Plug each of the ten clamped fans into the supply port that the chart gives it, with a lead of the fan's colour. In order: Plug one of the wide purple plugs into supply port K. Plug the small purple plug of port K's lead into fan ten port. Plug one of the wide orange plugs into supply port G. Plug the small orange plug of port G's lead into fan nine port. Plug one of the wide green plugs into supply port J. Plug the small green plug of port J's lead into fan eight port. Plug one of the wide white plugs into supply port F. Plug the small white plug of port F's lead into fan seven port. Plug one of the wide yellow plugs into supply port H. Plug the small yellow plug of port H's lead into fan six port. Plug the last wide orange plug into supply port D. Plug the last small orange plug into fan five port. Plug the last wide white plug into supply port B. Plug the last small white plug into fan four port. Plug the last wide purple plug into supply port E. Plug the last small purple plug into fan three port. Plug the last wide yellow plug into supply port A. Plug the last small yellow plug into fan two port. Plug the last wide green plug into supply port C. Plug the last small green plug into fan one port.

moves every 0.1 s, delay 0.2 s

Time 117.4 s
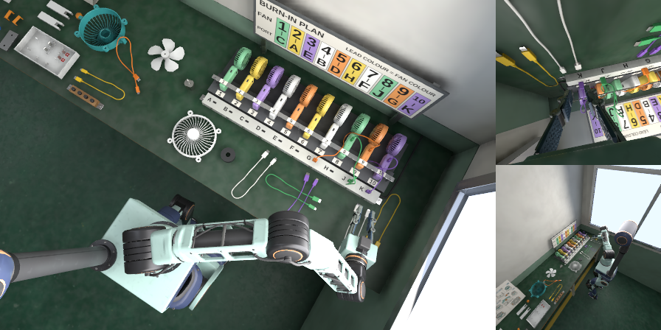C579 R595791263538553576410501544030e521689246

hold
hold
hold
hold
R497510503502500500500e503510501
R493521505503500499500
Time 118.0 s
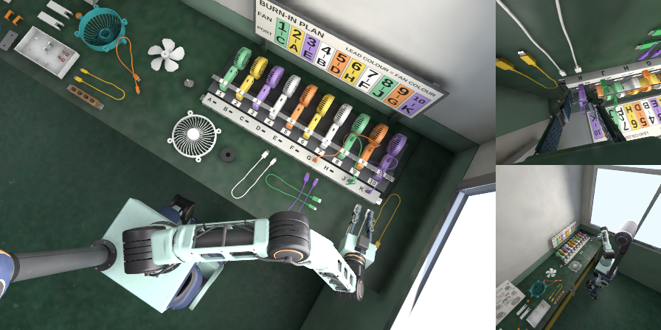C579 R595792264538553576410501544030e521690247

R493526505
R497522502501500499500
R499517501
R500511500
R500507500
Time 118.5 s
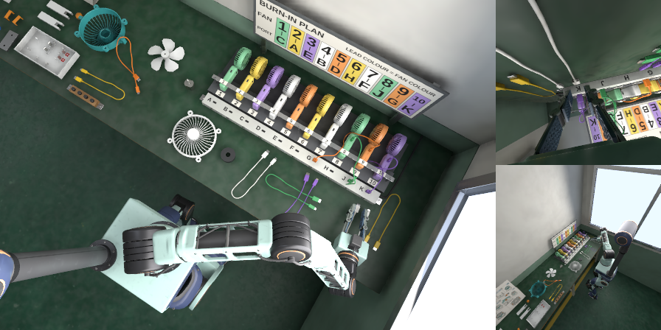C579 R593802265538550578410500544030e523698245

R500504500
hold
hold
hold
hold
hold
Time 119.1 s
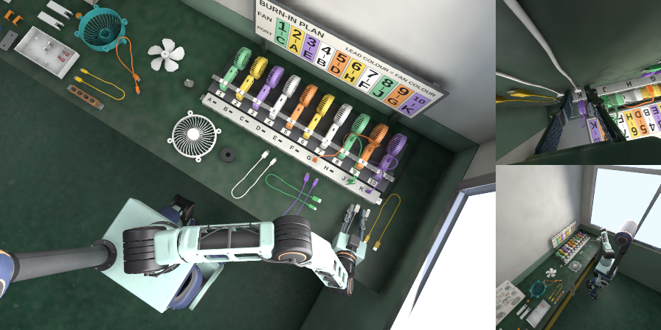C579 R593805265538550578410501544030e524700245

R500501500500500500470
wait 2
R500500500
R500500500
hold
R500492500
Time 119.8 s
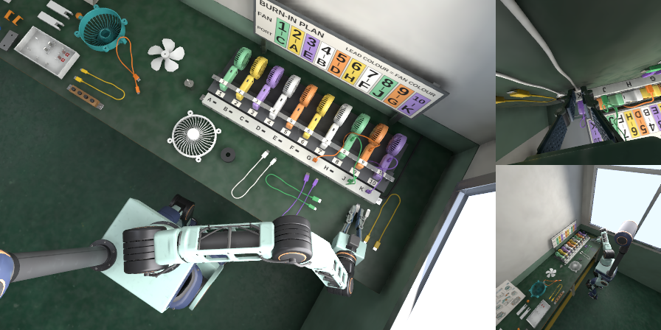C579 R592805265538550578410500544015e524700245

R500479500
R500464501498498501500e493473509
R500456501494494502500e489467514
R501449502488489502500e485462519
R502445502482484502500e482463523
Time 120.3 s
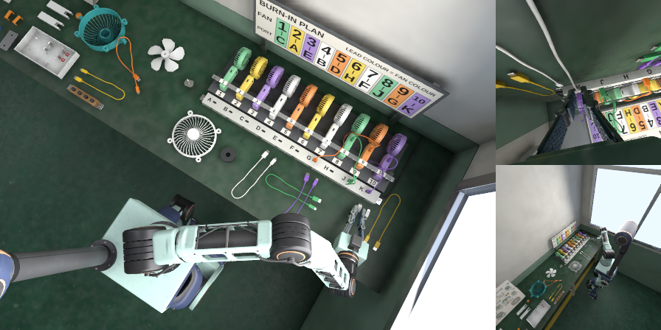C579 R592794265536552577409501542014e521689249

R503441503476480501500e481467526
R503441503473478499500e480472527
R503440503472478496500e480476527
R504439504473478494500e481480525
R505439504474479492500e481482523
